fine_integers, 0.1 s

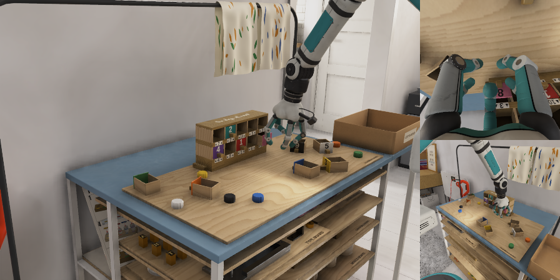R 606 -226 70, 20 -5 -98, 94 28 18, 49, tips 0 -35 147, 33 -11 147, 25 33 147, 13 -17 93, -39 -13 146. Base. Camera 83 1043 487, 51 -80 -30, -84 -54 1
60591,-22558,7008,17715,23582,1159,4868,0,-3478,14700,3250,-1078,14668,2455,3330,14686,1261,-1663,9285,-3918,-1255,14638,0,0,0

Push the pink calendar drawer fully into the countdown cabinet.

59501,-23812,6372,18689,23547,956,4826,0,-3525,14635,3350,-1061,14677,2426,3306,14677,1257,-1653,9286,-3905,-1243,14636,5,2,1
